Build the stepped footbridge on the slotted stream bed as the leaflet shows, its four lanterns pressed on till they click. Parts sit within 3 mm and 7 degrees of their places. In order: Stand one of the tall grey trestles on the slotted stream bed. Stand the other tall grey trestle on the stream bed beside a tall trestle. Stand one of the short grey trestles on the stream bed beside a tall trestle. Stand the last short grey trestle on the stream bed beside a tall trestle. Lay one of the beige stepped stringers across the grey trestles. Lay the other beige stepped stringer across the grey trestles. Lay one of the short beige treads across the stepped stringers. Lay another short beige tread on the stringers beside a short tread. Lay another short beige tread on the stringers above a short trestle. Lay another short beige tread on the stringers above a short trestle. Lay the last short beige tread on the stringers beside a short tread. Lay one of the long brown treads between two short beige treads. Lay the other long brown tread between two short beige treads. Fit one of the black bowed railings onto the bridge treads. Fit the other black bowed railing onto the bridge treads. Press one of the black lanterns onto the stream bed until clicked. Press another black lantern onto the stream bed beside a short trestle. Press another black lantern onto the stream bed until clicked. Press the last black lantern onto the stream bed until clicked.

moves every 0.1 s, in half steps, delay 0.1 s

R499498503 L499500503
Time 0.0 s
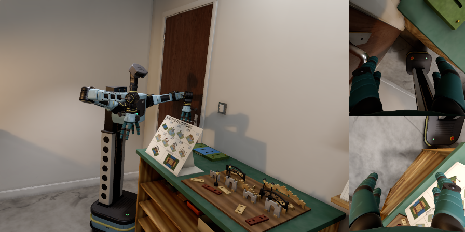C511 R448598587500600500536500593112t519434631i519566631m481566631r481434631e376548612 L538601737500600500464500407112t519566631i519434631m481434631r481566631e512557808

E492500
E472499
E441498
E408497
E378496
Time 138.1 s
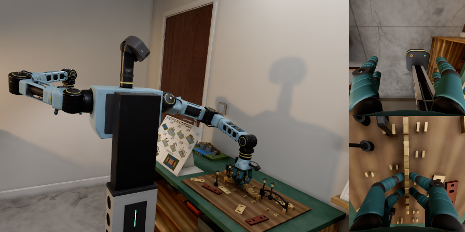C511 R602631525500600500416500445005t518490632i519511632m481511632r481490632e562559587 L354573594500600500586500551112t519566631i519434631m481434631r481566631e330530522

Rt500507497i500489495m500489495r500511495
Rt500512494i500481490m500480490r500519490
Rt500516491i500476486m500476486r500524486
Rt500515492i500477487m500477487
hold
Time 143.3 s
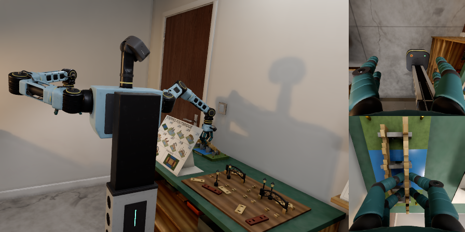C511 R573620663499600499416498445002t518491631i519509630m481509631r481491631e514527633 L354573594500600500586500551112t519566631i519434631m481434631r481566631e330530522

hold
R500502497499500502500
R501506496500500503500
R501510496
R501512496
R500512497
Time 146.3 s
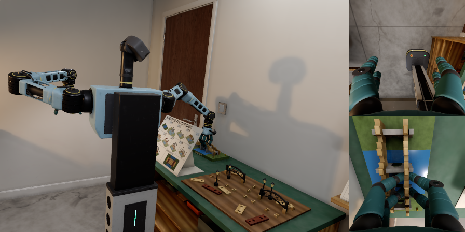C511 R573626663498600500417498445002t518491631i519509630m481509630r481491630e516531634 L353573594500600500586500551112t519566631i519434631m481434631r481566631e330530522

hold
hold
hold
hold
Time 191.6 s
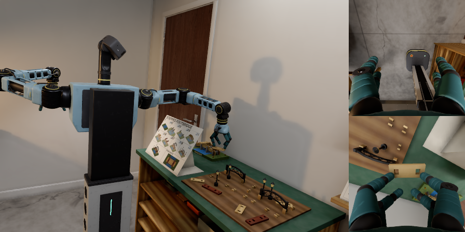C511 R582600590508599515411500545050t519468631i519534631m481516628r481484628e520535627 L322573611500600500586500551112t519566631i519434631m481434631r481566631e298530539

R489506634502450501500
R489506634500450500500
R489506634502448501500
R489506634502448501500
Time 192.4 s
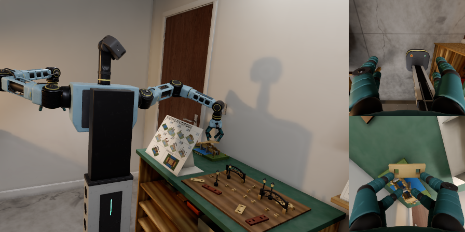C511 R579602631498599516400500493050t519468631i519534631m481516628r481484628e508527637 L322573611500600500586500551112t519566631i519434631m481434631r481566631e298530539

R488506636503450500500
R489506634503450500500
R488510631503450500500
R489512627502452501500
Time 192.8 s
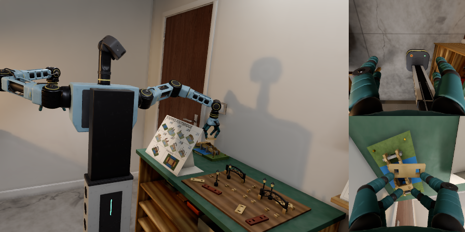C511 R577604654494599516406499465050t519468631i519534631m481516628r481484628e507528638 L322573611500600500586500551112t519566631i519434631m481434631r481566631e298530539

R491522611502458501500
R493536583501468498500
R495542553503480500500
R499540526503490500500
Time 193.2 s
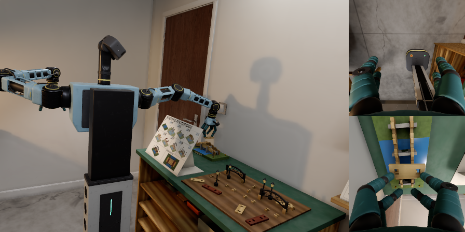C511 R575610671490599514416499446050t519468631i519534631m481516628r481484628e511535637 L322573611500600500586500551112t519566631i519434631m481434631r481566631e298530539

R500532507
R501524498
R501516496
R500508497
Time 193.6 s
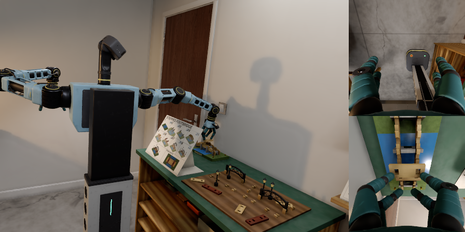C511 R575614671490598514416499445050t519468631i519534631m481516628r481484628e513538635 L322573611500600500586500551112t519566631i519434631m481434631r481566631e298530539

hold
hold
hold
R498498496
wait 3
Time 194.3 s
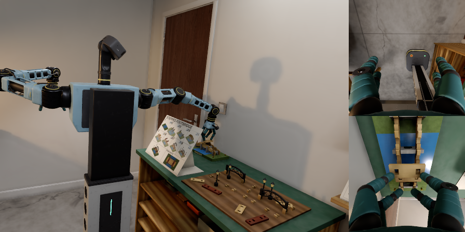C511 R575615671490598515416500445050t519468631i519534631m481516628r481484628e513538635 L322573611500600500586500551112t519566631i519434631m481434631r481566631e298530539

R500498497
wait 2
R498500496
R496504495498500499500
R493508495
R493510495
R496512495
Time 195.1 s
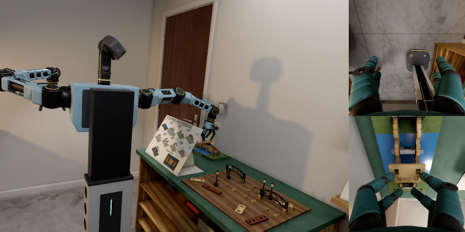C511 R575616671490599514416499445050t519468631i519534631m481516628r481484628e512538636 L322573611500600500586500551112t519566631i519434631m481434631r481566631e298530539

R500512497
R500512497
R500510497
R498508496
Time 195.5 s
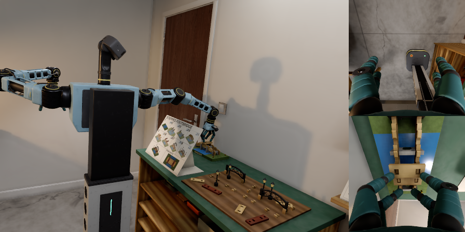C511 R575618671490599514416499445050t519468631i519534631m481516628r481484628e513540635 L322573611500600500586500551112t519566631i519434631m481434631r481566631e298530539

hold
R500502497
hold
hold
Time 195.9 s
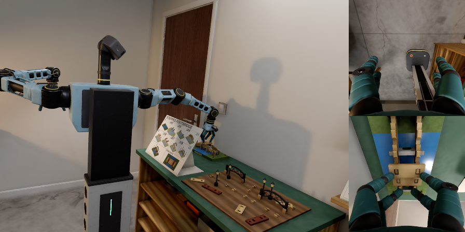C511 R575618671491599514416500445050t519467631i519534631m481516628r481484628e513540635 L322574611500600500586500551112t519566631i519434631m481434631r481566631e298530539

hold
R500498497
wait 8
Rt500507499i500488498m500506502r500494502
Rt500499500i500498500m500515503r500485503
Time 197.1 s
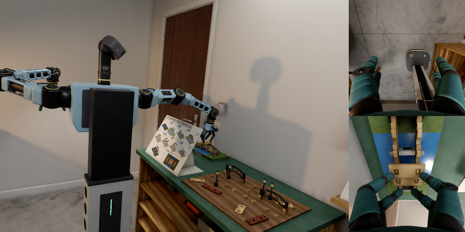C511 R575618671490599514416500445050t519467631i519534631m481516628r481484628e513540635 L322573611500600500586500551112t519566631i519434631m481434631r481566631e298530539

Rt500494500i500504500m500521503r500479503
Rt500493500i500506500m500518502r500482502
Rt500493500i500507500
Ri500504500
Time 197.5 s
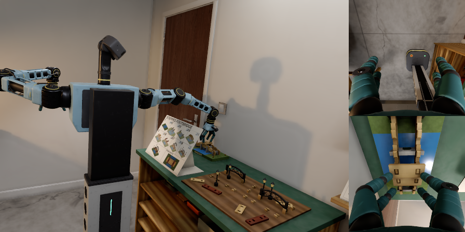C511 R575618671490599514416500445059t519462631i519537631m481535631r481464631e513540635 L322573611500600500586500551112t519566631i519434631m481434631r481566631e298530539

Rt499500500
R500494497t500501500
R500478497
R500462497i500499500
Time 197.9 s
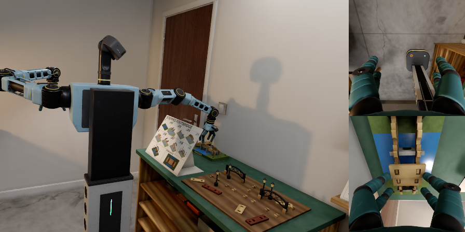C511 R575618671490599514416499445063t519460631i519539631m481538632r481461631e513539635 L322573611500600500586500551112t519566631i519434631m481434631r481566631e298530539

R498458496
R498464496
R498476496
hold
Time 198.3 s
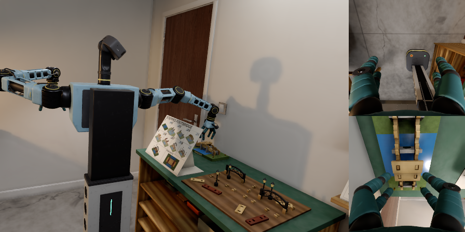C511 R575612671491599514416500445062t519461631i519539631m481539631r481461631e511536636 L322573611500600500586500551112t519566631i519434631m481434631r481566631e298530539

R500494497
hold
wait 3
R499498494
hold
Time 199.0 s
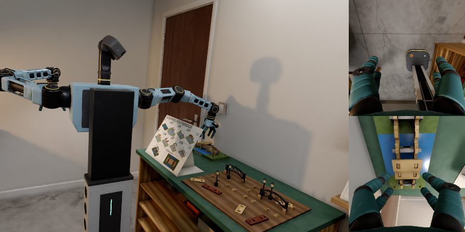C511 R575611671490599514416499445062t519461631i519539631m481539631r481461631e511536636 L322573611500600500586500551112t519566631i519434631m481434631r481566631e298530539

hold
hold
B499501500
B491504500
R498496496 B478511500
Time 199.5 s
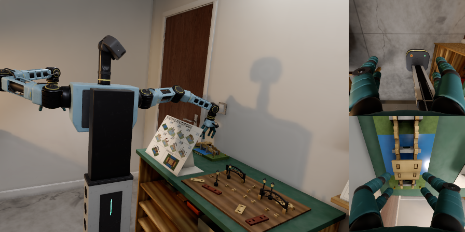C511 R575612670490599514416499445062t519461631i519539631m481539631r481461631e511536635 L322574611500600500586500551112t519566631i519434631m481434631r481566631e298530538

B464518500
B455523500
B454523499
B461519499
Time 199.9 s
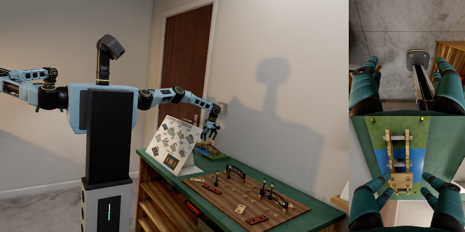C511 R576611653490599514416500445062t519461631i519539631m481539632r481461631e512535617 L323573594500600500586500551112t519566631i519434631m481434631r481566631e299530519

B475512500
hold
hold
hold
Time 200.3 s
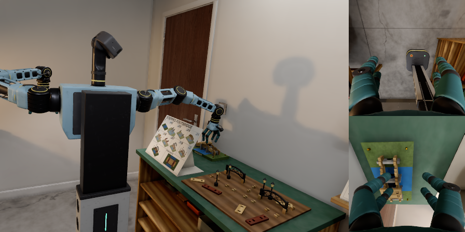C511 R577611642490599514416500445062t519461631i519539631m481539631r481461631e513536610 L324573583500600500586500551112t519566631i519434631m481434631r481566631e300530513

hold
hold
hold
hold
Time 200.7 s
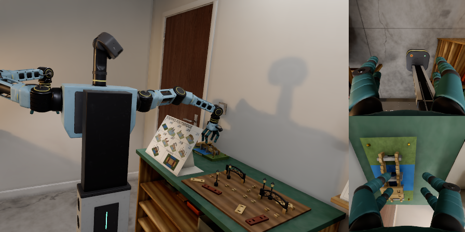C511 R577611644490599514416499445062t519461631i519539631m481539631r481461631e513536610 L324573585500600500586500551112t519566631i519434631m481434631r481566631e299530512

hold
hold
hold
hold
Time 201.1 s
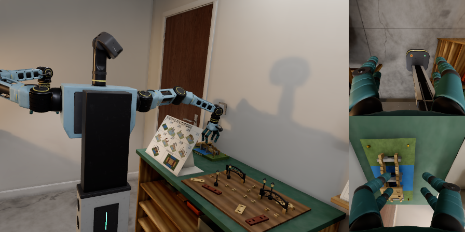C511 R576611644490599514416499445062t519461631i519539631m481539631r481461631e513536610 L324574585500600500586500551112t519566631i519434631m481434631r481566631e300530513

hold
hold
R501500474500504500500
R506502446500510500500
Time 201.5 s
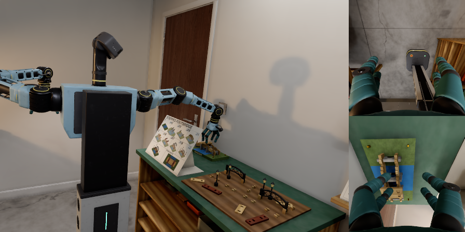C511 R576611644490599514416500445062t519461631i519539631m481539631r481461631e513536610 L324573584500600500586500551112t519566631i519434631m481434631r481566631e300530513

R511504408500518500500
R515504381500524500500
R516506362500528500500
R518508356500528500500
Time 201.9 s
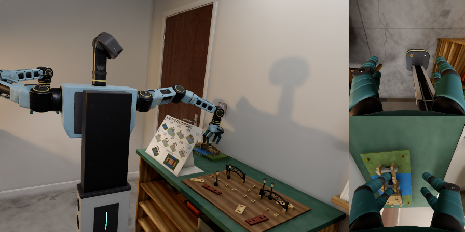C511 R579612630492599515411500454062t519461631i519539631m481539631r481461631e512532610 L324573585500600500586500551112t519566631i519434631m481434631r481566631e299530513

R516508355500528500500
R516508355500528500500
R513508353500530500500
R509508352500530500500
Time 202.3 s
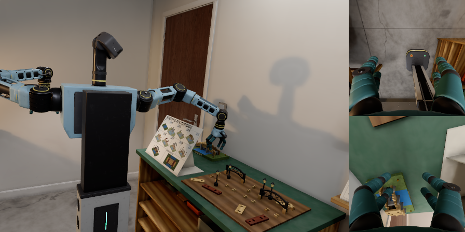C511 R581614607494598517405500469062t519461631i519539631m481539631r481461631e515531607 L324573585500600500586500551112t519566631i519434631m481434631r481566631e300530513

R501510352498530499500
R493510353498530499500
R481510357500532500500
R468508358500532500500
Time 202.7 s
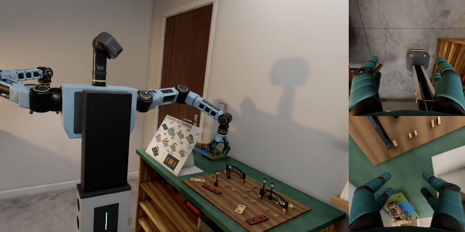C511 R582615583498598517401500485062t519461631i519539631m481539631r481461631e519534603 L324573585500600500586500551112t519566631i519434631m481434631r481566631e300530513

R448508366500532500500
R428508376499530502500
R404508393499526502500
R391508409499524502500
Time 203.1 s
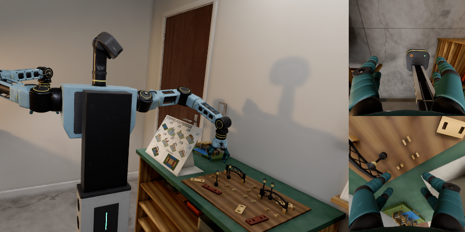C511 R573617562501598518400500503062t519461631i519539631m481539631r481461631e521535601 L324573585500600500586500551112t519566631i519434631m481434631r481566631e300530513

R384512421499522502500
R391520433499520502500
R412536448499516502500
R439548465
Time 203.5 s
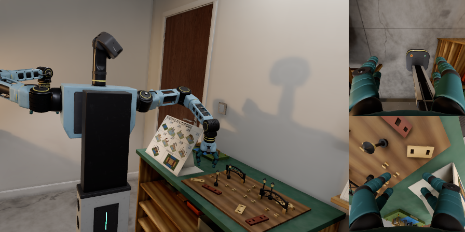C511 R554620549503598517401500517062t519461631i519539631m481539631r481461631e521535601 L324574585500600500586500551112t519566631i519434631m481434631r481566631e300530513

R467546481
R485536490
R495520497
R500510497
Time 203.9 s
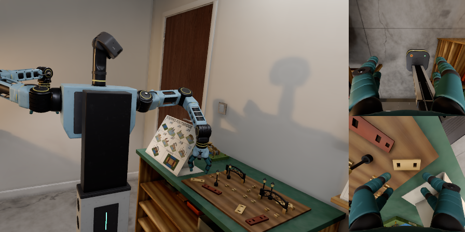C511 R550626546503598517402500518062t519461631i519539631m481539631r481461631e523536599 L324573585500600500586500551112t519566631i519434631m481434631r481566631e300530513

hold
hold
R500500497
hold
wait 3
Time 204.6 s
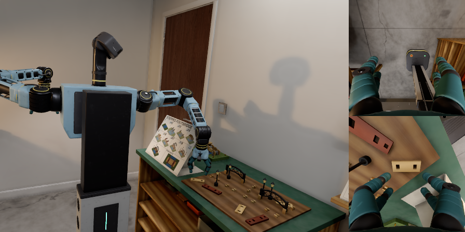C511 R550627546503598517402500518062t519461631i519539631m481539631r481461631e523537599 L324573585500600500586500551112t519566631i519434631m481434631r481566631e300530513

R501500498
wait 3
R501516498501502498500
R501530498
R501540498
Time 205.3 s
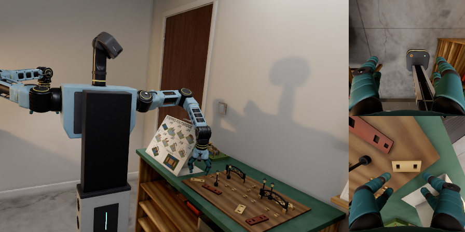C511 R550629546503598517402500519062t519461631i519539631m481539631r481461631e524537598 L324573585500600500586500551112t519566631i519434631m481434631r481566631e300530513

R500538497
R500530497
R500520497
R500512497
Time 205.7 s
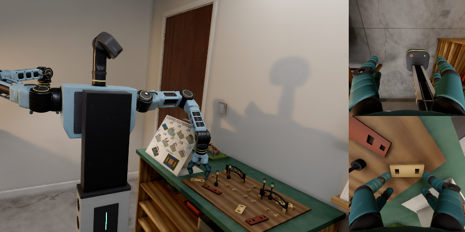C511 R550634546504598518402500519062t519461631i519539631m481539631r481461631e525539596 L324573585500600500586500551112t519566631i519434631m481434631r481566631e300530513

hold
hold
hold
Rt500506500i500494500m500494500r500506500
Rt500512500i500488500m500488500r500512500
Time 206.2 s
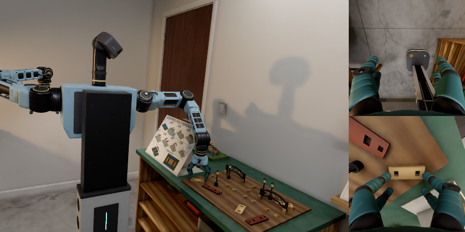C511 R550635546504598517402500519060t519462631i519538631m481538632r481462631e525539596 L324573585500600500586500551112t519566631i519434631m481434631r481566631e300530513

Rt500512500i500488500
Rt500502500i500497500m500497499r500503499
Rt500505499i500491498m500494498r500506498
Rt500509498i500484497m500488497r500511497
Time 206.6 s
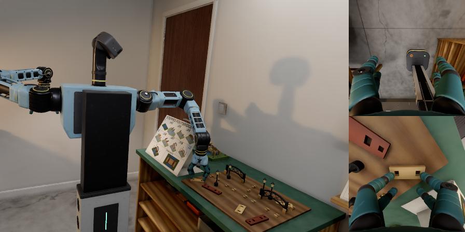C511 R550635546504598517402500519050t519468631i519534631m481529631r481471631e525539596 L324574585500600500586500551112t519566631i519434631m481434631r481566631e300530513

R501498498t500511497i500481496m500486496r500514496
R500484497t500511498r500510498
R498468496m500495499
R489454492m500499500r500501500
